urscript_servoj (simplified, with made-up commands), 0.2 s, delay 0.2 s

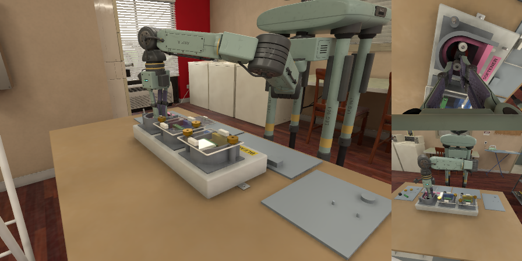R joints -28 110 82 91 70 98 11, 719 -183 102, 0 0 -100, -97 -23 0, 15. Torso joints 589. Base. Camera 1073 500 309, -56 -75 -34, -79 61 -3
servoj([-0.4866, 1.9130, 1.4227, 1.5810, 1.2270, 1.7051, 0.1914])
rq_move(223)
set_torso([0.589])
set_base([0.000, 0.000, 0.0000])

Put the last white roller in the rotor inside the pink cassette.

servoj([-0.4888, 1.9065, 1.4276, 1.5886, 1.2323, 1.6971, 0.1887])
rq_move(237)
